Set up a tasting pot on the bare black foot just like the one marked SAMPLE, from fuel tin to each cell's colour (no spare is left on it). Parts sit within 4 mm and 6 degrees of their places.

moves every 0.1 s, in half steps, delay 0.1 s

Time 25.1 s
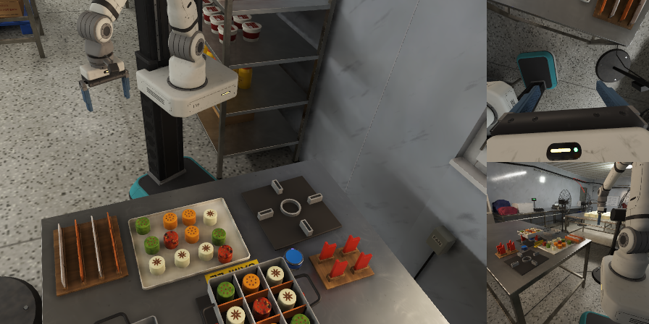C542 R415661487500600500426500432110e451556560

hold
B497500495
B490500482
B481501462
R496498504 B473501443
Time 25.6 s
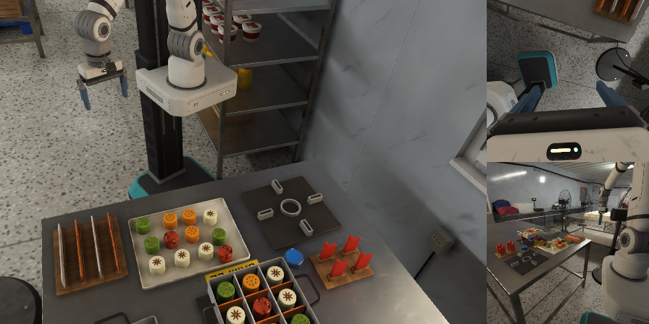C542 R409661492500600501424500434110e447556563

R496500504 B468501426
R496500500 B465502415
R498500500 B464503408
B468502408
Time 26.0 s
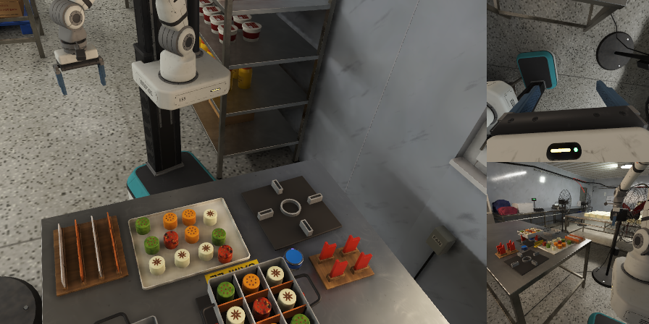C542 R384660512500600500416500446110e433557577

B475502416
B482505437
B491507463
R506498500
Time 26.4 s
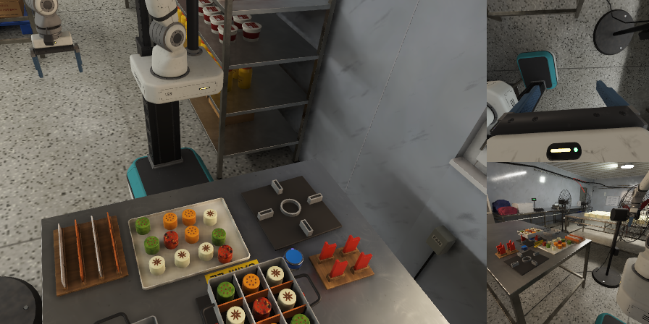C542 R364660528500600500409500460110e422556585

hold
R504500496
R500498504
hold
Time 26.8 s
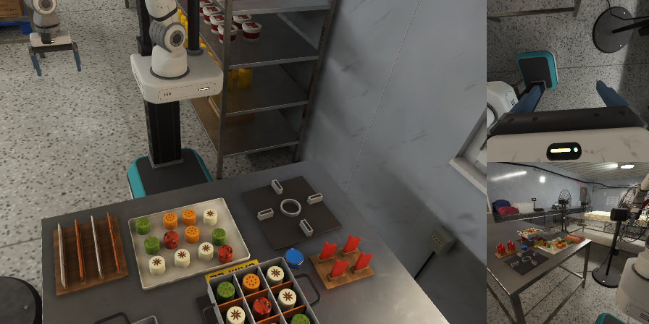C542 R364660528500600500408500461110e422556585

hold
hold
hold
hold
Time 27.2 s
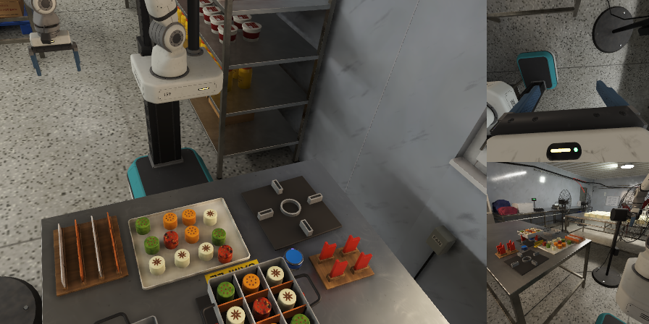C542 R364661528500600500408500461110e422556585

B500500500
B503500500
B509500499
B515500499
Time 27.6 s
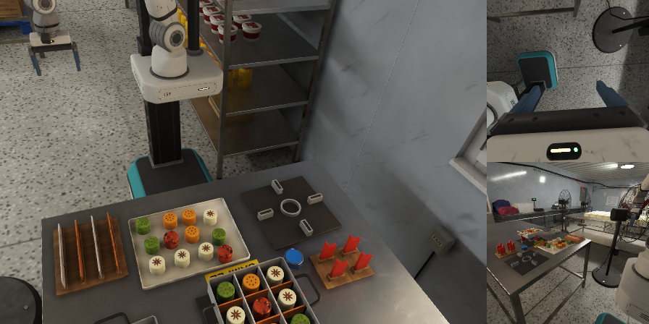C542 R364661527500600500408500461110e423556583

B522500498
B528500497
B534500496
B540500495
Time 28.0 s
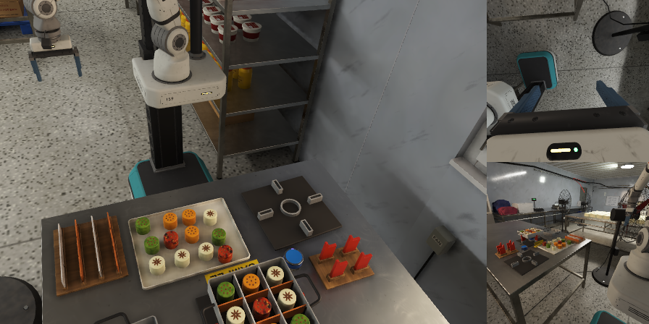C542 R369661516500600500408500461110e427556572

B544499494
B548499492
B551499491
B553498489
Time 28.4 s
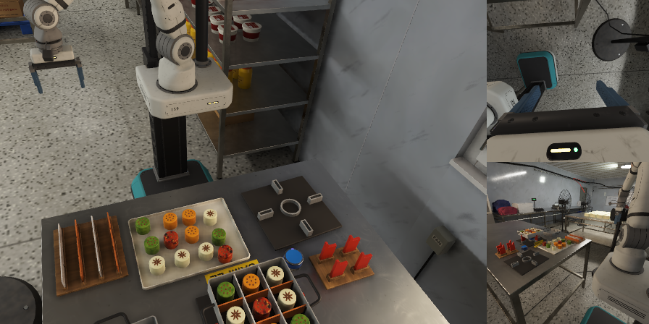C542 R377661497500600500408500461110e435556553

B554498488
B553498488
B552497488
B551497489
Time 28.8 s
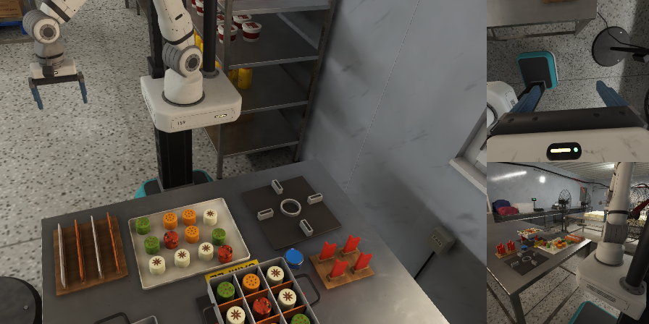C542 R385661477500600500407500462110e444556533

B548497492
B544497494
B539497496
B533497499
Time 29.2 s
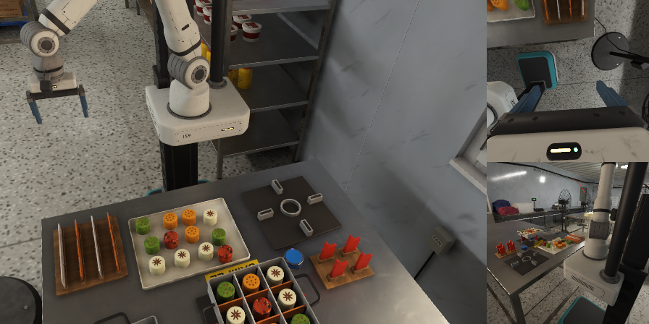C542 R390661461500600500407500464110e451556515

B527497502
B521497504
B514496504
B507496505
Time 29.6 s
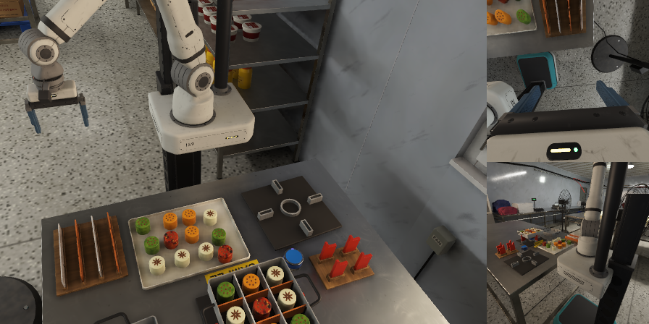C542 R393661452500600501406500465110e454556507

hold
hold
hold
R514500495500502500470 B500500500
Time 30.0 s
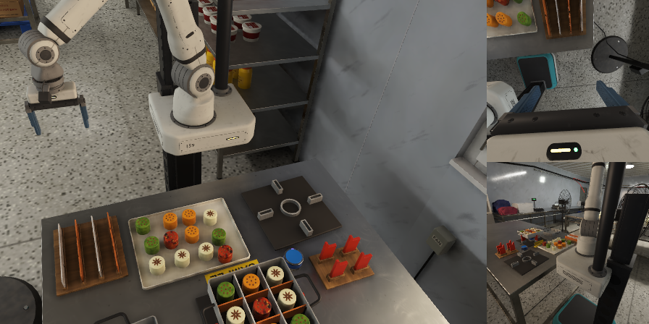C542 R394661452500600500406500465110e454556506

R534500491
R559498482502504500500
R583496475502506500500
R605498468502506500500
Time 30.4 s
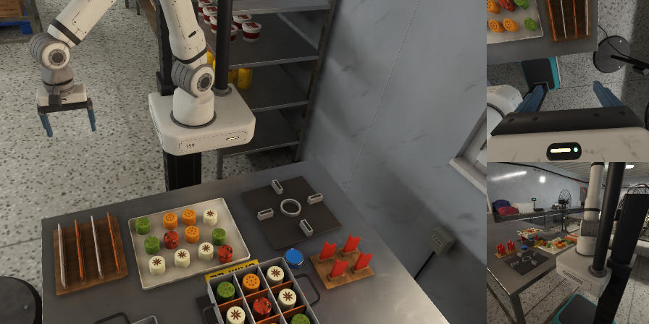C542 R405660448500600501405501468089e459555507

R617498465502508502500
R621498463502508500500
R623498463502508500500
R625498463502510500500
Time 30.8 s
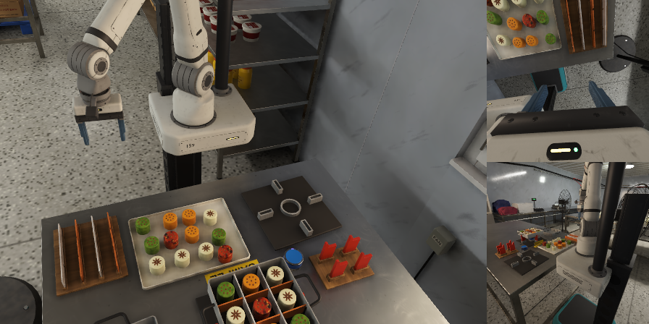C542 R431660440499600503404499473080e467554510

R625496463502510498500
R625496463502508498500
R625498463502508498500
R625498463502508498500
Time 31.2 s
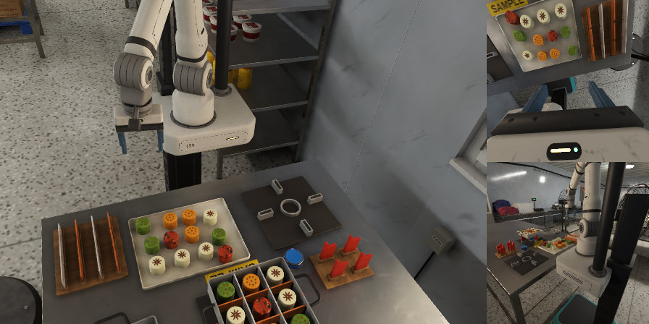C542 R457659432498600505402499480080e472554508

R625498463502508498500
R624498461502510498500
R624498461502510498500
R624500461502508498500
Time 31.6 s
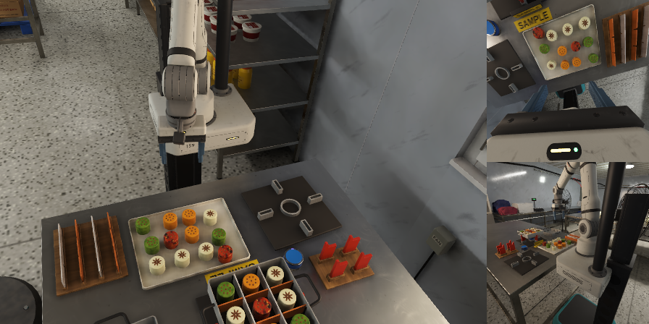C542 R484659423498600507401499487080e477556500

R623504463502508498500
R623510463502510498500
R625516463502510498500
R622524461502508498500
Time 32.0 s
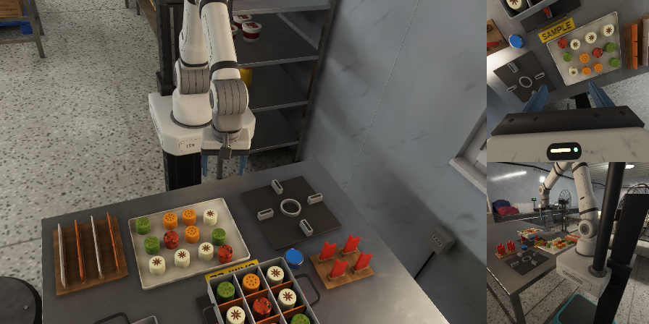C542 R510661415499600509400500493080e486560489

R621532463502508498500
R617542465502508500500
R613554465502508500500
R605568468502510498500
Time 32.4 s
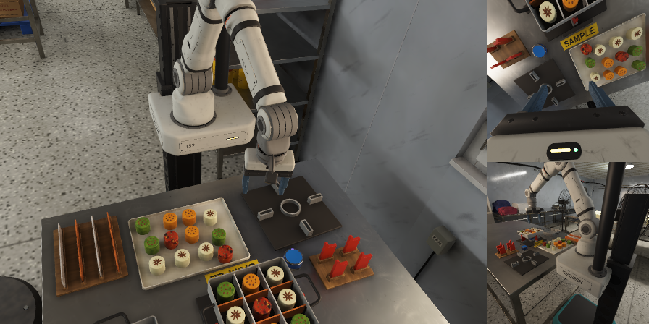C542 R535670407499599511400499499080e500569475

R595582470502510498500
R581596475502508498500
R567608477502508498500
R549614482502510498500
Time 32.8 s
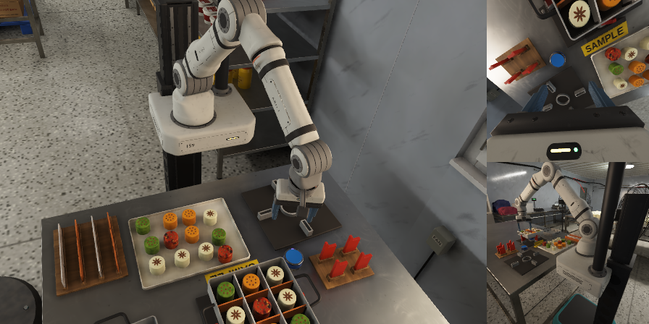C542 R553689401500599513400499506080e512583463

R533614487500508498500
R520600493500506498500
R510578498500506498500
R504552498
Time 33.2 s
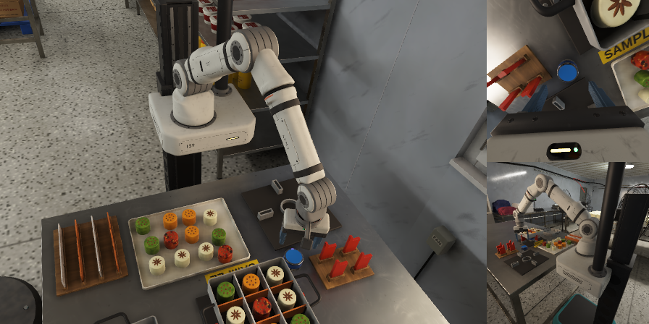C542 R558711400501599514401500511080e519596455

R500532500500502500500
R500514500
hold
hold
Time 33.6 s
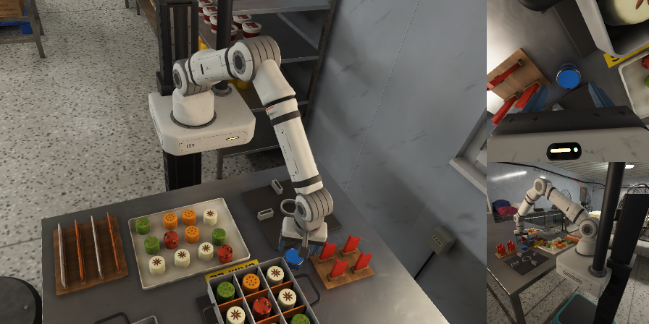C542 R558715400502599514401500512080e520598454

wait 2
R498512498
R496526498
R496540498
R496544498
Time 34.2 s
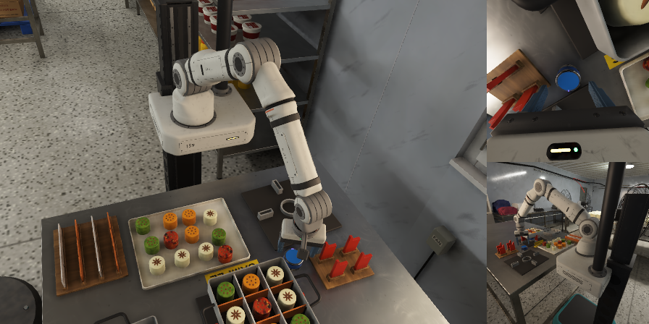C542 R558719399501599514401500512080e520601452

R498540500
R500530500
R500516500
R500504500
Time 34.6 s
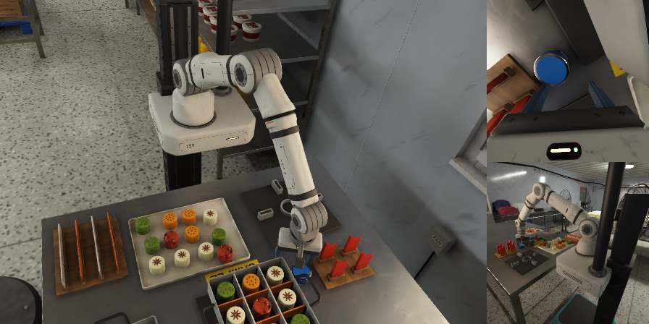C542 R558727399501599514401500512080e521605450

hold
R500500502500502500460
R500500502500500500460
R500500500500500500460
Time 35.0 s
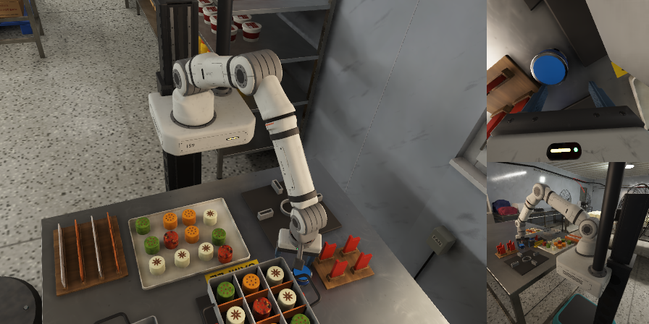C542 R558727399502599514401500512078e521605450

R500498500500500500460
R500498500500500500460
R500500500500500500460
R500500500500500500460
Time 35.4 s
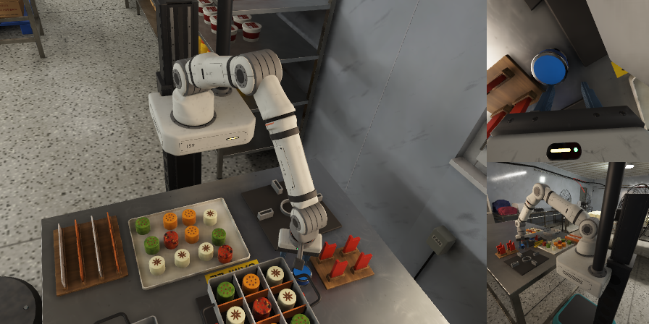C542 R558727399502599514401500512042e521605450

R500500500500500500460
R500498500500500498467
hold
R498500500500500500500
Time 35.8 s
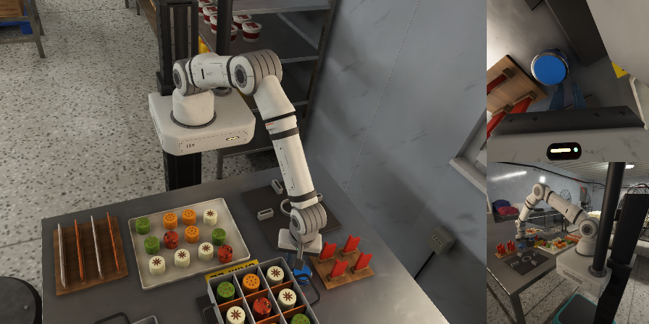C542 R558727399502599514401501512006e521605450

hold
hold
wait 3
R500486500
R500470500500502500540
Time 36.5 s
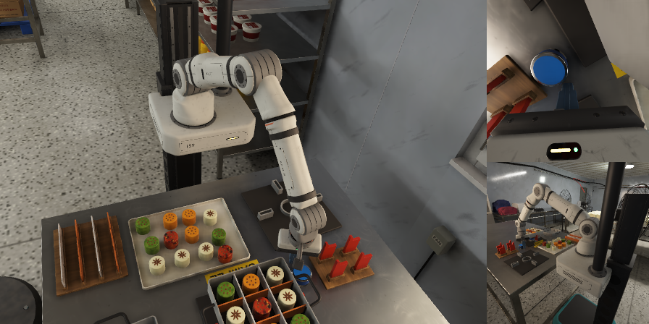C542 R557727399502599514401500512000e521605450

R502456498494514500540
R504452490486526503540
R509458474478540507540
R516472457474550509540
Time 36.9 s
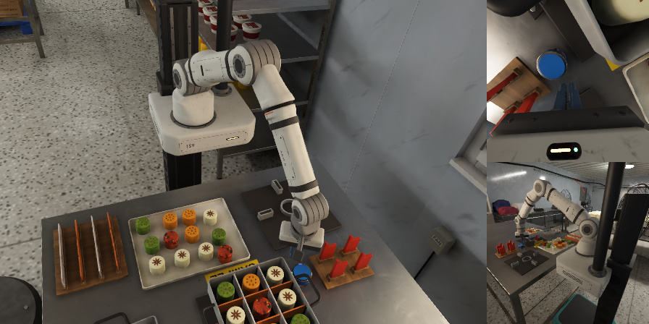C542 R558717397502600506403500526014e520598454

R518488451476548509540
R516498457480542511540
R511502472486530509540
R505502484492516504535
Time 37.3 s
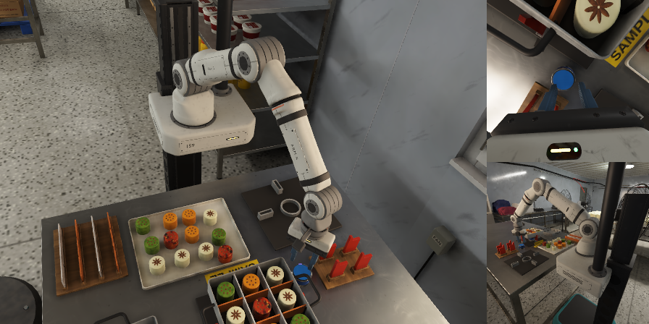C542 R562715388493599491417500556050e524601455

R502500494496506502500
R500498498498502500500
hold
hold
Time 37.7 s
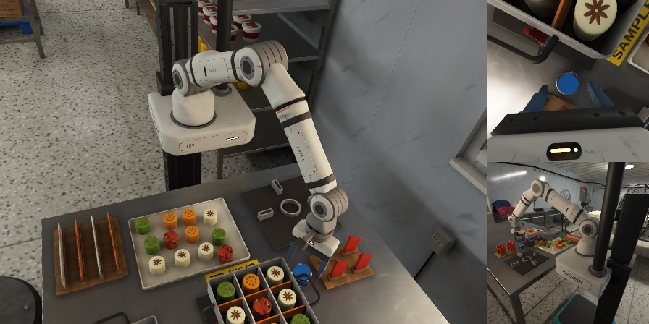C542 R562715386492599489420500561080e524601454

R500512500
R498526500
R498536500
R498542500
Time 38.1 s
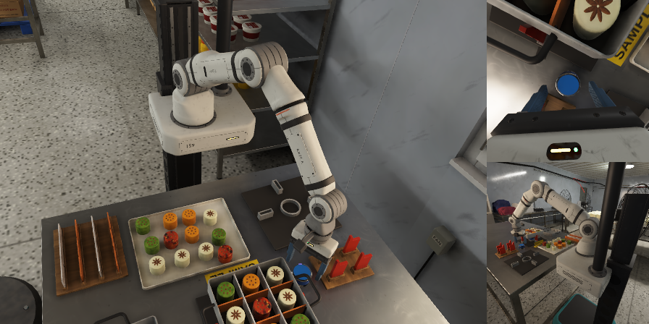C542 R562719386492599489420500560080e525604453

R500538500
R500530500
R498516500
hold
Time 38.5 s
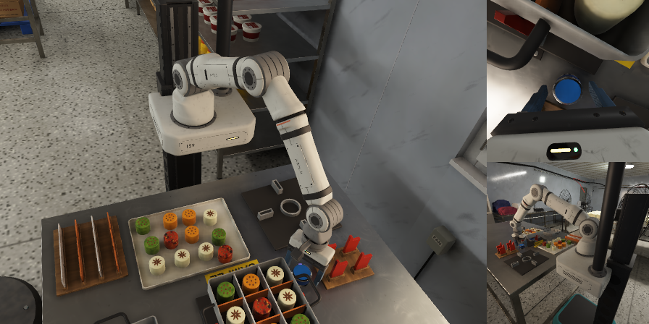C542 R561727386492599489420500560080e526608451

hold
R500498502500500500460
R500500500500500500460
R500500500500500500460
hold
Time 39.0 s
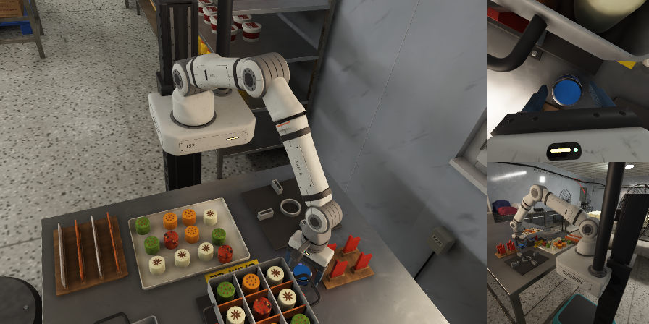C542 R561727386492599489420500560075e526608451

R500498500500500500460
R500498500500500500460
R500500500500500500460
R500500502500500500490
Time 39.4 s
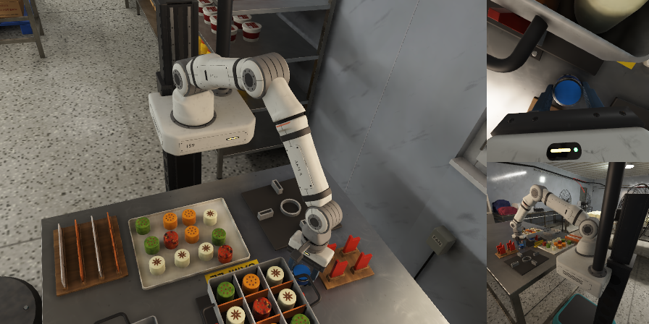C542 R561727386492599489420500560054e526608451

R500500502500500500490
R500500500500500500490
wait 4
R500486502500502500500
R500470506500506500500
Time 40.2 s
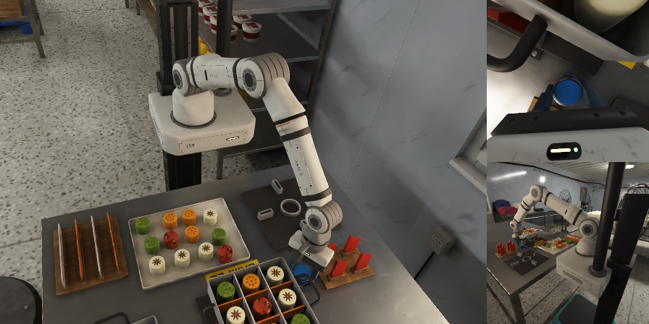C542 R561726386492599489421500561054e526607452

R499452526500516500500
R498444552500526500500
R500452586500534500500
R499468610500540502500
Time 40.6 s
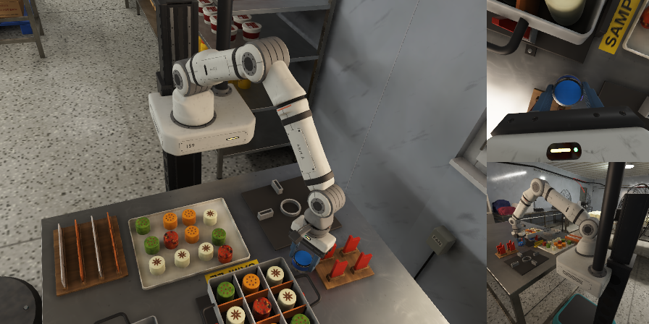C542 R561716397490599490433501574054e525596459

R499482622502542502500
R499492624502542500500
R497498624502544500500
R497500624502544500500
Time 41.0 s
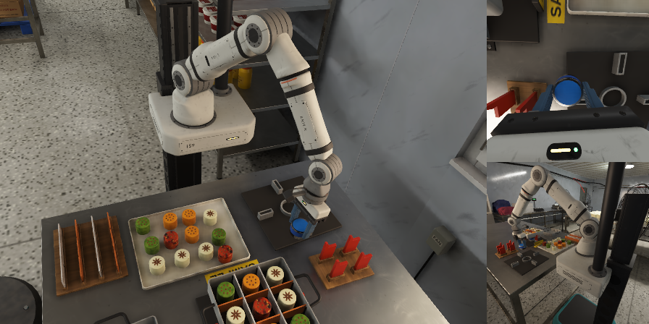C542 R562713424487599494459500591054e527585472

R499504618502540500500
R500508606500536500500
R499514580500530500500
R498520554502522500500
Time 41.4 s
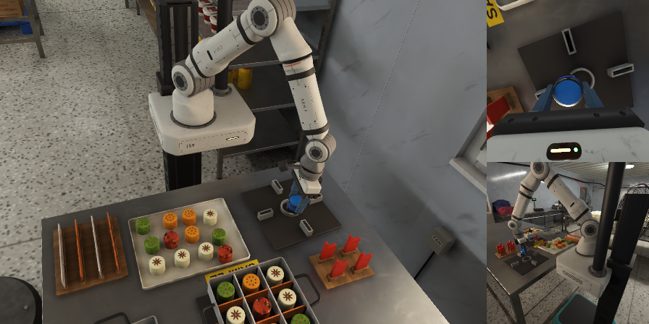C542 R562715446486599497485501599054e529580481

R499520528502512500500
R500516512500506500500
hold
hold
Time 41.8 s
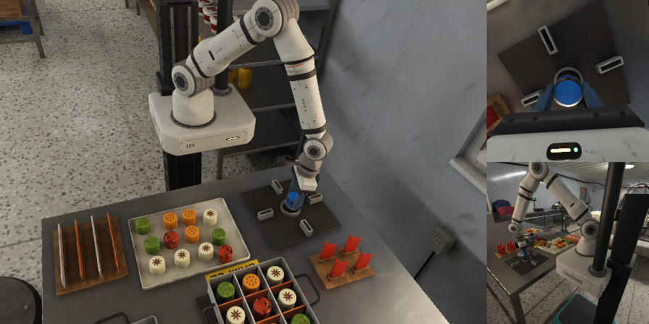C542 R562718450486599499492500600054e531582482

hold
hold
R494506500
R490514500
R492516500
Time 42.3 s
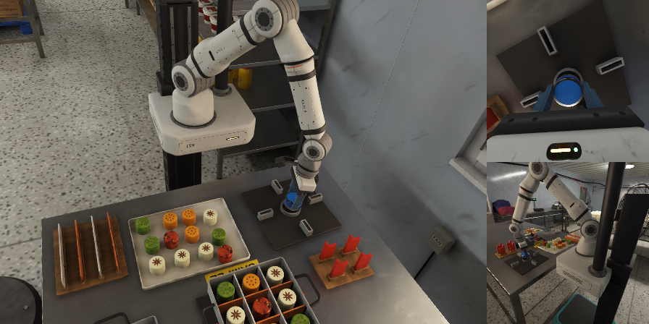C542 R561720450486599499492500600054e531582481

R498516500
R500520500
R500522500
hold
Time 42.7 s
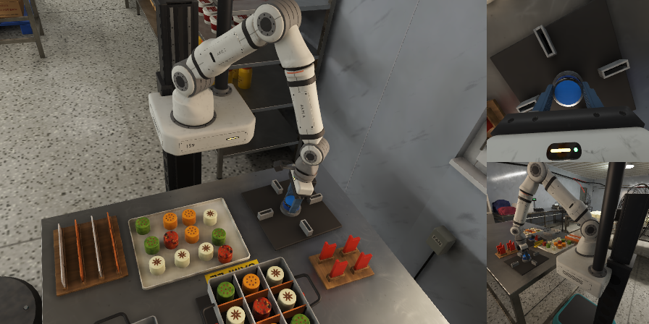C542 R560724450486599499492500600054e533585479

R500502502
hold
hold
R500502500500500500511
hold
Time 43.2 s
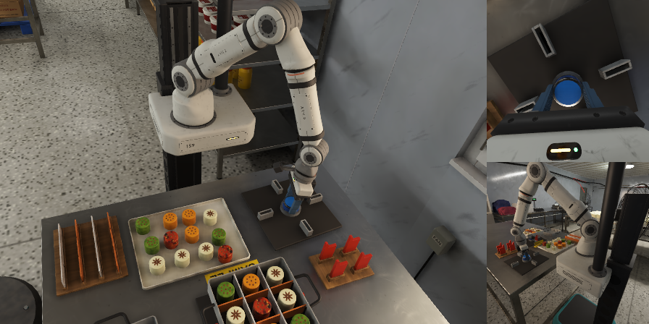C542 R560724450486599498492500600054e533585479

hold
hold
hold
hold
hold
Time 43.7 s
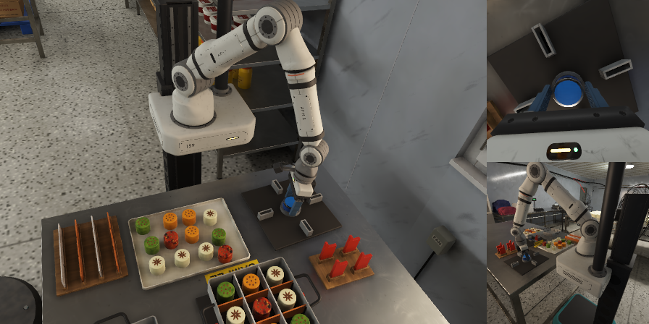C542 R560725450486599498492500600065e533585479

hold
R500484500
R500466500
R500442498500498498500
R506422490500494496500
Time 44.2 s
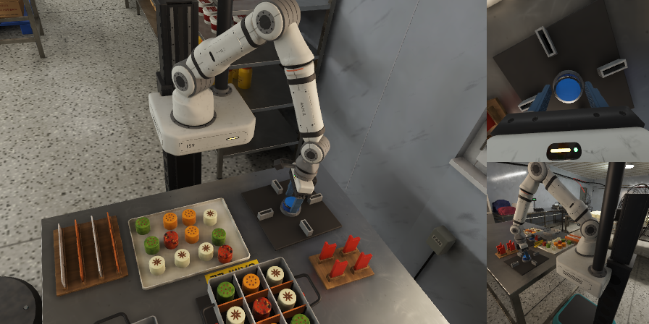C542 R560718450487599498491501600065e530581482

R517410465502490494500
R528412441502486494465
R541436416502486494500
R550462400502486494500
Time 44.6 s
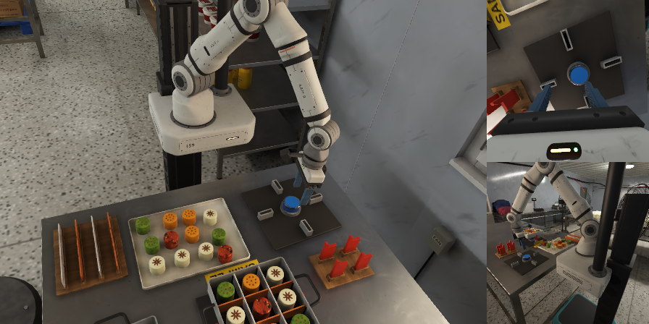C542 R566700438492600498482500598060e523575483

R552486390502486494500
R551498388502486492500
R548502396502486492500
R544502406502488494500
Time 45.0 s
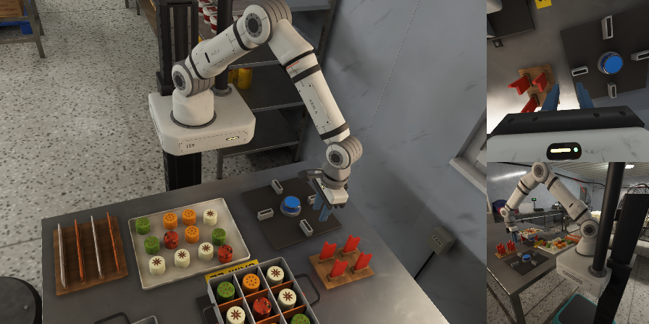C542 R577699414497600500472500596030e527586470

R535506426502490494500
R526512447500494496500
R515512471498496498500
R506510488
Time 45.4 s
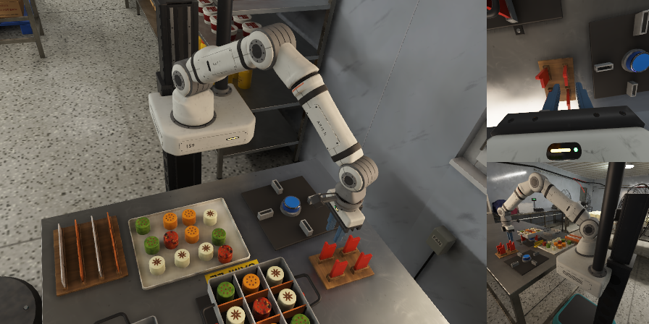C542 R582701402499600500467500594030e530596463

R500504496500500498500
hold
hold
hold
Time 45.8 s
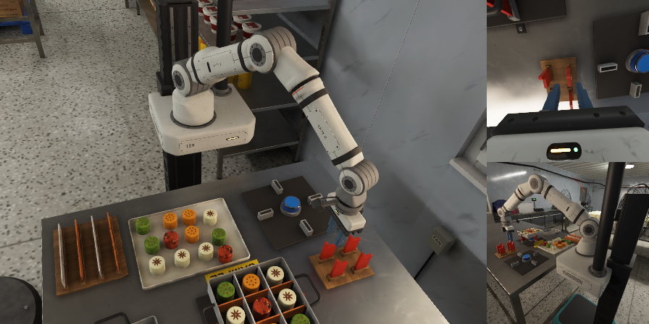C542 R582701401500600500466500594030e530596463

R498512502
R496526502
R496540502
R496546502
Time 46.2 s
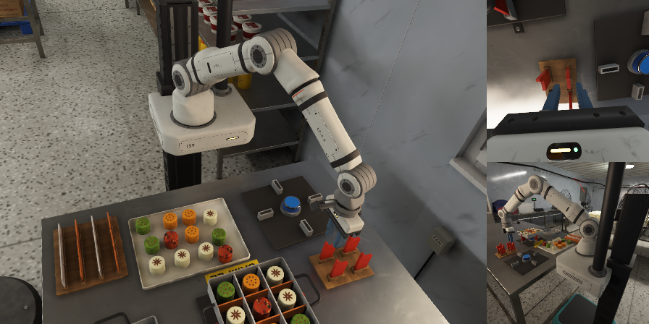C542 R582706402500600500467500594030e530598462

R498550502
R500546502
R500540502
R500530500
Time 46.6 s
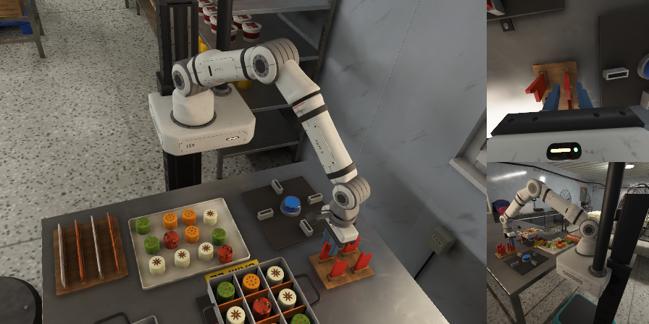C542 R582716402500600500467500594030e532603459

R500518500
hold
hold
R498498500500500500470
hold
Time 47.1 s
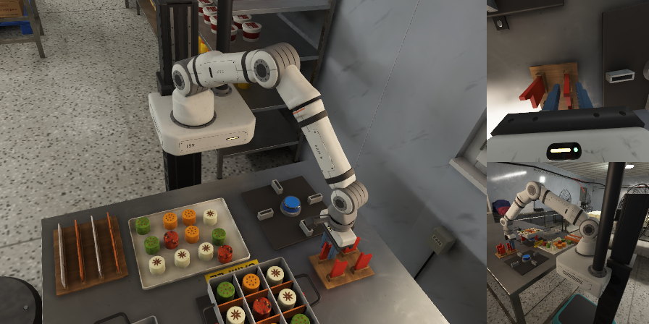C542 R582719402500600500467500594030e533604459

R500500500
hold
hold
hold
